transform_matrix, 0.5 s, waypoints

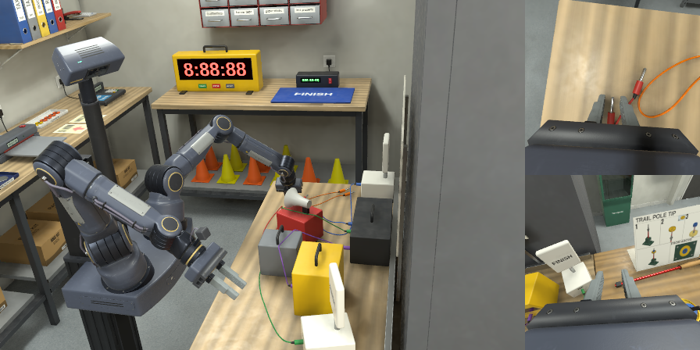R 505 -358 1151, 81 -14 -57, -17 -98 0, 32. L 419 662 826, -1 41 -91, 100 1 -1, 27. Base. Camera 873 -1304 1957, -25 86 -45, 97 24 -8
right matrix: 0.563 -0.173 0.808 0.505 -0.100 -0.985 -0.140 -0.358 0.820 -0.002 -0.572 1.151; gripper: 0.032
left matrix: -0.007 1.000 -0.010 0.419 0.913 0.010 0.408 0.662 0.408 -0.006 -0.913 0.826; gripper: 0.027
base: 0.000 0.000 0.000

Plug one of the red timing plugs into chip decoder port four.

right matrix: 0.564 -0.173 0.808 0.505 -0.101 -0.985 -0.141 -0.359 0.820 -0.002 -0.573 1.151
left matrix: -0.007 1.000 -0.007 0.420 0.912 0.010 0.411 0.643 0.411 -0.003 -0.912 0.816
